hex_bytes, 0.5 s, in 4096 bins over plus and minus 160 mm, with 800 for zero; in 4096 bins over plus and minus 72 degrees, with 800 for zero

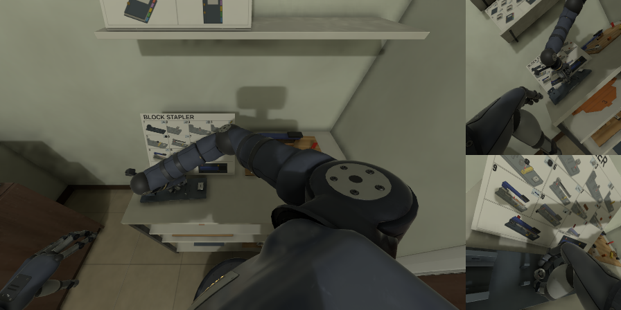R -253 631 350, -1 100 -1, 44 2 90, 29, tips 14 25 125, 24 68 126, 6 68 126, -10 40 64, -22 39 58. L -414 511 61, 7 91 42, -15 42 -89, 96, tips 15 12 123, 21 -106 124, 4 -106 125, -13 -107 122, -28 -104 102. Base. Head -41 49. Camera 1467, 0 76 65, 100 0 0

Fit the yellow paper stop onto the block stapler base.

8007F1648800800800B3580080080080080080080080080080180180C803800810800800800800800800000800800800800800800800800800800800800800800800800800800800800
